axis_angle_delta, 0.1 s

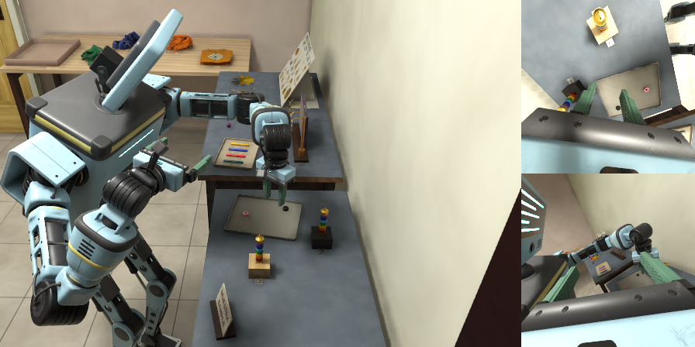R 411 -158 462, 5 100 -7, 99 -5 -14, 110. L 554 84 198, 0 -1 -100, -94 35 -1, 44. Base. Camera 900 -931 1014, -30 77 -56, 93 37 1

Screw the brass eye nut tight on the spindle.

right position: 0.0 0.0 0.0
left position: 0.0 0.4 0.0; rotation: 0.80 0.56 -0.21 0.3
base: 0.0 0.0 0.0
